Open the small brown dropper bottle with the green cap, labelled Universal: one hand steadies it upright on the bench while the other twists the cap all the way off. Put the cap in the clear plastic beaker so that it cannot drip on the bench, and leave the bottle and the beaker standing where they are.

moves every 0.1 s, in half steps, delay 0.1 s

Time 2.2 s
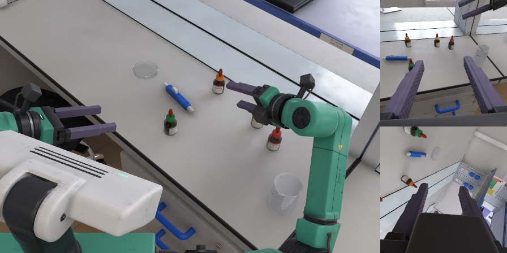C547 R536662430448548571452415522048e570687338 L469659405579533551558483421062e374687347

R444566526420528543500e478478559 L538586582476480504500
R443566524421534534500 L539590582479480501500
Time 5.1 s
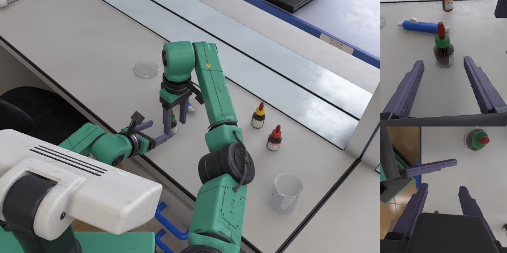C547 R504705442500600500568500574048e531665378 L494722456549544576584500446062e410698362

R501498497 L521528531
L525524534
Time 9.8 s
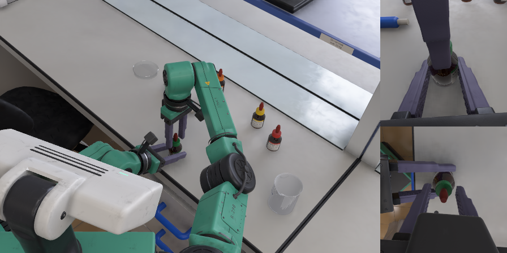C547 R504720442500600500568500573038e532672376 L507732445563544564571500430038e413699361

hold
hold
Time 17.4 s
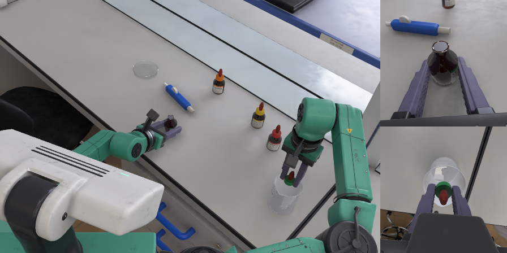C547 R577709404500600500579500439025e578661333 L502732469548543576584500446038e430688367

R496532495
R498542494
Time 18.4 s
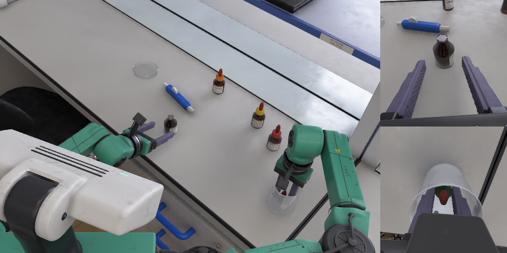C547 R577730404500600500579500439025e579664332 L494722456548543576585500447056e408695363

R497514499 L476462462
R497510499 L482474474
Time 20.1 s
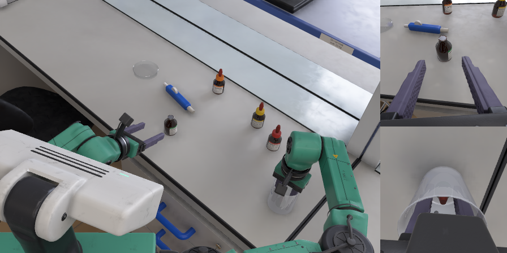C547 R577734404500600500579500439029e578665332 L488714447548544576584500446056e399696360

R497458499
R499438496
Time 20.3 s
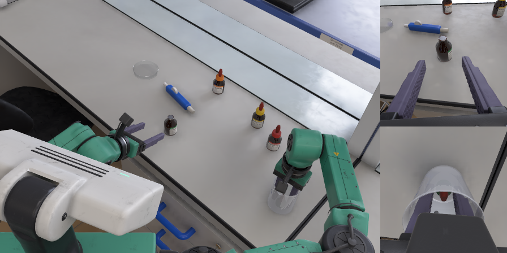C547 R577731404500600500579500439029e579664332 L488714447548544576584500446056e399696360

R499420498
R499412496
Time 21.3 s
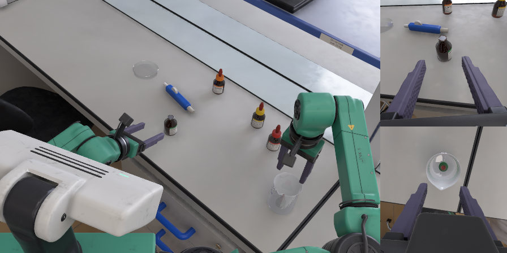C547 R575696400507599510579501438050e580658327 L488714447548544576584500446056e399696360

R497500499
hold
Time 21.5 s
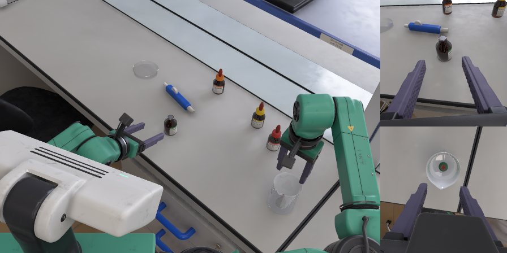C547 R575696400507599510579501438050e580657325 L488714447548544576584500446056e399696360

hold
hold
hold
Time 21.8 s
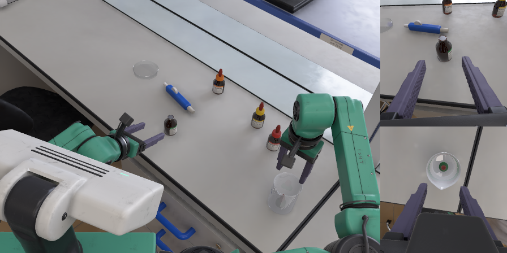C547 R575696400507599510579501438050e580657326 L488714447548544576584500446056e399696360

hold
hold
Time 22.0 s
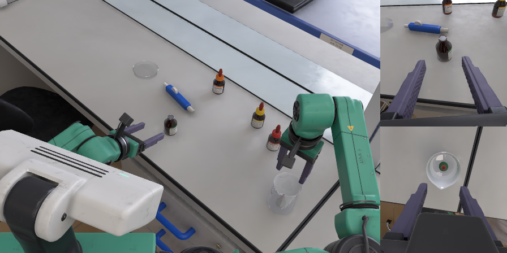C547 R575696400507599510579501439050e580657326 L488714447548544576584500446056e399696360

hold
hold
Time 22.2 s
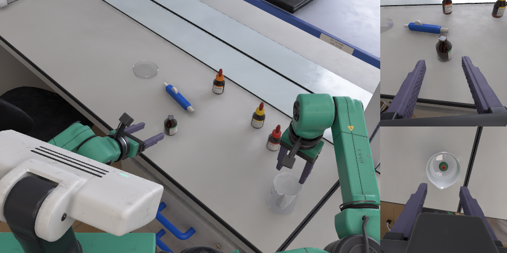C547 R575696400507599510579501438050e580657326 L488714447548544576584500446056e399696360

hold
hold
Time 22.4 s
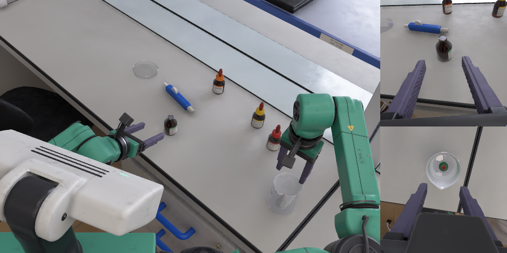C547 R575696400507599510579501438050e580658326 L488714447548544576584500446056e399696360

hold
hold
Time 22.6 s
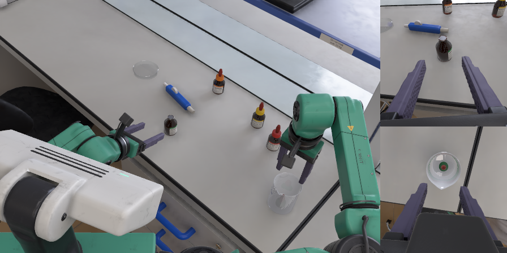C547 R575696400507599510579501439050e580658326 L488714447548544576584500446056e399696360

done
